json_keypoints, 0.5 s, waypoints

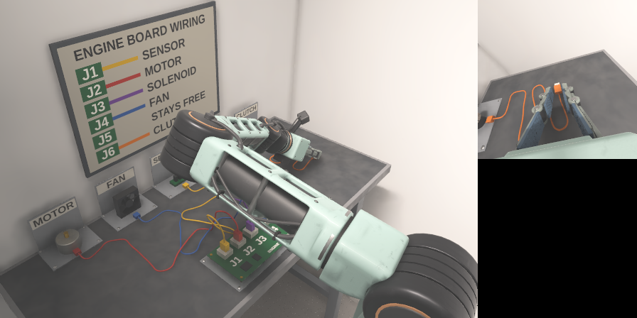R 370 -599 37, -19 -80 -58, -97 23 0, 23. Camera 68 354 694, 41 -71 -57, -87 -49 -1
{"arm": {"points": [392.0, -503.2, 105.9, 390.5, -603.7, 36.8, 348.7, -593.9, 36.8]}}

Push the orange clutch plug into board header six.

{"arm": {"points": [388.2, -518.7, 94.3, 386.9, -619.0, 25.1, 345.1, -609.3, 25.1]}}
